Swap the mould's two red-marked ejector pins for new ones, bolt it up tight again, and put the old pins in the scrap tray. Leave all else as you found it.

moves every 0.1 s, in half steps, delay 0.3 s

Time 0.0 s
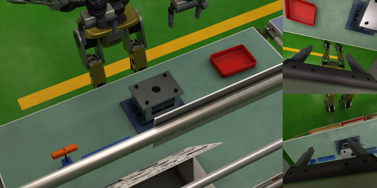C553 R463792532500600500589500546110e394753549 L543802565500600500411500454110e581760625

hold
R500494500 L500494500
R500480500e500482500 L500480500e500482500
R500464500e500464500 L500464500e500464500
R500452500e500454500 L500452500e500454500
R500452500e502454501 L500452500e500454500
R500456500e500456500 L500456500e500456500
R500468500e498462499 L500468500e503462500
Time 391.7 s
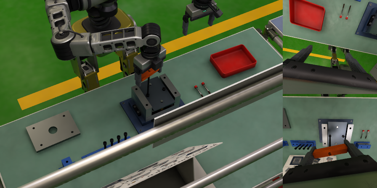C553 R508809499500600500579500561089e438770502 L558815568500600500412500453110e584766635

R502500501500616500500
R502500501500614500500
R500500500500614500500
R500500500500616500500
R500500500500616500500e496484505
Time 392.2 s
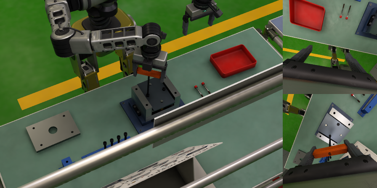C553 R508809500499600500593501463089e437767503 L558815568500600500411500453110e584766635

R500500500500616500500
R502500501500616500500
R502500501499616502500
R500500500500616500500
R500500500500616500500
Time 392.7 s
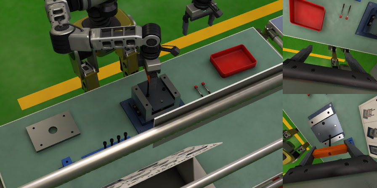C553 R508809500500600501513501401089e437764504 L558815568500600500412500453110e584766635

R500500500500616500500
R500500500500616500500e499480507
R500500500500616500500
R500500500500616500500
R500500500500616500500
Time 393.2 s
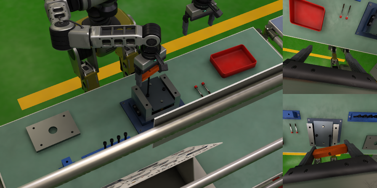C553 R508810499500600500420500441089e437762504 L558815568500600500412500453110e584766635

R500500500500616500500
R500500500500616500500
R500500500500616500500
R500500500500616500500e501478511
R500500500500608500500
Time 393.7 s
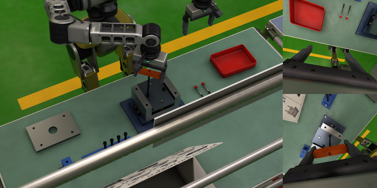C553 R508810499500600500409500541089e436757506 L558815568500600500411500453110e584766635

R500498500500568500500
R500498500500526500500
hold
hold
R500490500500490500500
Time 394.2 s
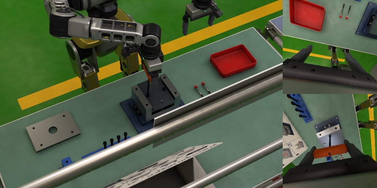C553 R508810499500600500469500595089e437752509 L558815568500600500412500453110e584766635

R500484500500478500500
R500486500501458498500
R500496500500434500500
R500500500500408500500
R500500500500390500500
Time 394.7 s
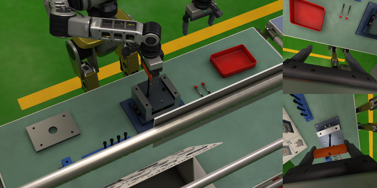C553 R508808499500600500460500591089e437752509 L558815568500600500412500453110e584766635

R500500500500382500500
R500500500500380500500
R500500500500380500500e502512494
R502500501500380500500
R502500501500380500500
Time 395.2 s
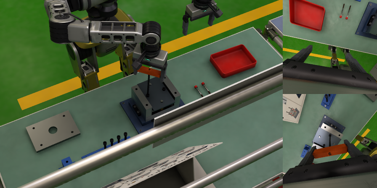C553 R508807499500600500403500523089e436756507 L558815568500600500412500453110e584766635

R500500500500380500500
R500500500501380498500
R499500502500380500500
R500500503500380500500
R502500501500378500500e504508498
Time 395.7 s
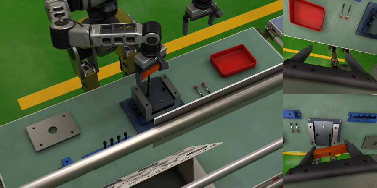C553 R508807499500600500435500424089e437761505 L558815568500600500412500453110e584766635

R500500500502378501500
R499498502500380500500
R499500502500380500500
R500500500500380500500
R500500500502378501500
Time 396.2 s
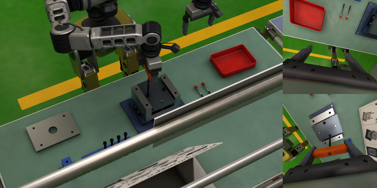C553 R508807500500600500540500408089e437764504 L558815568500600500412500453110e584766635

R500498500502378501500
R498500499500380500500e498506499
R498500499501380498500
R498500499500380500500
R500500500500386500500
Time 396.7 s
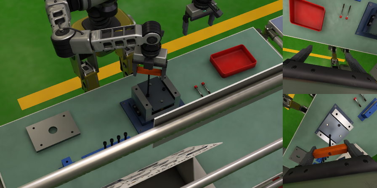C553 R508807500500600500600500494089e438768503 L558815568500600500412500453110e584766635

R502502501500418500500
R500504500500456500500
R500508500500484500500
R500510500500496500500
R500508500
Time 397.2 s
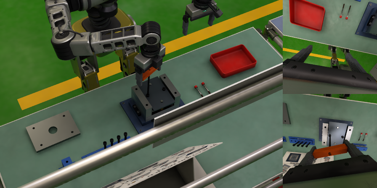C553 R508808499500600500568500573089e438770502 L558815568500600500412500453110e584766635

hold
hold
hold
R500500500500522500500
R500500500500548500500
R502500501500578500500
